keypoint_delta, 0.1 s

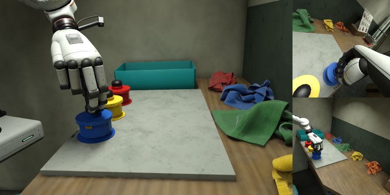R -152 188 570, 1 100 0, 50 0 -87, 31, tips 21 38 177, 34 90 178, 9 91 178, -15 61 79, -31 60 72. Base. Camera 1095, -2 30 95, 100 5 0

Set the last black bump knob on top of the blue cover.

R501501501518499489477499506t502515497i498491498m500490496r500500500l501500500 B500500500
